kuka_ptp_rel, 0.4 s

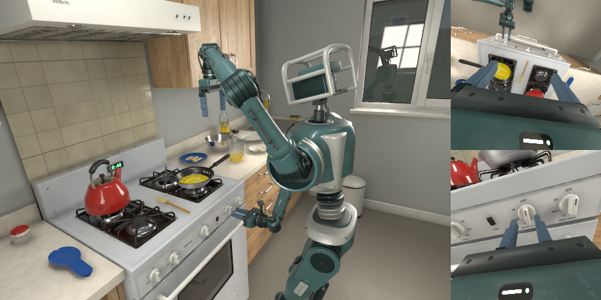R joints 31 7 -104 79 -58 -94 -67, 407 15 830, 100 -3 0, -3 -100 0, 34. L joints 159 27 -124 80 146 -107 42, 378 175 1387, 0 0 -100, 0 100 0, 110. Torso joints 457. Base. Camera -197 987 1574, 52 -79 -33, -84 -53 -6

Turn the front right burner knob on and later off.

R: PTP_REL {A1 1.11, A2 0.21, A3 0.95, A4 -1.19, A5 0.81, A6 1.97, A7 0.71}
